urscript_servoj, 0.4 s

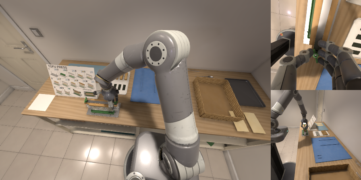R joints -26 36 34 110 -41 50 50, 367 410 156, 0 0 -100, 98 22 0, 11, tips 0 -18 175, 30 15 177, 0 16 177, -30 17 178. Torso joints 874. Base. Head 10 55. Camera 10 169 873, 57 10 -82, 17 -99 0
servoj([-0.4552, 0.6201, 0.5855, 1.9159, -0.7233, 0.8772, 0.8733])
rq_move(237)
set_thumb([0.000, -0.018, 0.175])
set_index([0.030, 0.015, 0.177])
set_middle([0.000, 0.016, 0.177])
set_ring([-0.030, 0.017, 0.178])
set_torso([0.874])
set_base([0.000, 0.000, 0.0000])
set_head([0.1734, 0.9582])

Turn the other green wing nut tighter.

servoj([-0.4908, 0.6152, 0.5318, 1.9013, -0.6720, 0.8707, 1.1049])
rq_move(241)
set_thumb([0.000, -0.015, 0.175])
set_index([0.030, 0.014, 0.178])
set_ring([-0.030, 0.015, 0.177])
set_base([0.000, 0.000, 0.0002])
